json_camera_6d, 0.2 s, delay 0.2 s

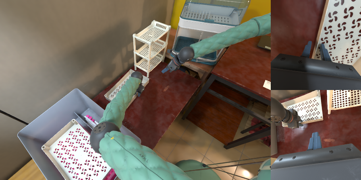R 208 -138 916, -48 37 80, 51 -62 59, 0. L 16 34 1050, 3 58 81, -81 -46 37, 30. Base. Camera 904, -3 -58 -82
{"right": {"position": [0.208, -0.138, 0.916], "rotation": [-0.712, -0.693, -0.109, 0.513, -0.621, 0.593], "gripper": 0.000}, "left": {"position": [0.016, 0.034, 1.050], "rotation": [-0.589, 0.666, -0.458, -0.807, -0.463, 0.366], "gripper": 0.030}, "base": [0.000, 0.000, 0.000]}

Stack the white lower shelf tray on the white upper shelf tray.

{"right": {"position": [0.208, -0.138, 0.915], "rotation": [-0.713, -0.693, -0.109, 0.513, -0.621, 0.592], "gripper": 0.000}, "left": {"position": [0.018, 0.032, 1.050], "rotation": [-0.590, 0.667, -0.456, -0.807, -0.465, 0.365], "gripper": 0.000}, "base": [0.000, 0.000, 0.000]}
